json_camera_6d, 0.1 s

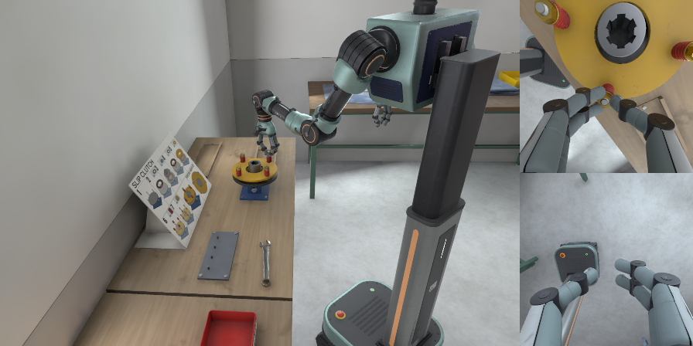R 567 -236 1675, 4 87 50, 79 -33 51, 22, tips 0 -20 145, 12 19 146, -12 19 147. L 37 -89 1545, 10 89 45, -76 -23 61, 5, tips 0 12 145, 12 -9 146, -12 -11 146. Base. Camera 1699, -4 -86 -50
{"right": {"position": [0.567, -0.236, 1.675], "rotation": [-0.606, -0.374, 0.702, 0.794, -0.331, 0.509], "gripper": 0.022, "thumb": [0.000, -0.020, 0.145], "index": [0.012, 0.019, 0.146], "middle": [-0.012, 0.019, 0.147]}, "left": {"position": [0.037, -0.089, 1.545], "rotation": [-0.641, 0.405, -0.652, -0.761, -0.226, 0.608], "gripper": 0.005, "thumb": [0.000, 0.012, 0.145], "index": [0.012, -0.009, 0.146], "middle": [-0.012, -0.011, 0.146]}, "base": [0.000, 0.000, 0.000]}

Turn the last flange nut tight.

{"right": {"position": [0.567, -0.236, 1.674], "rotation": [-0.606, -0.375, 0.701, 0.794, -0.332, 0.509], "gripper": 0.022, "thumb": [0.000, -0.020, 0.145], "index": [0.012, 0.018, 0.146], "middle": [-0.012, 0.019, 0.147]}, "left": {"position": [0.038, -0.089, 1.545], "rotation": [-0.699, 0.382, -0.604, -0.709, -0.263, 0.654], "gripper": 0.000, "thumb": [0.000, -0.004, 0.137], "index": [0.012, 0.004, 0.140], "middle": [-0.012, 0.000, 0.141]}, "base": [0.000, 0.000, 0.000]}
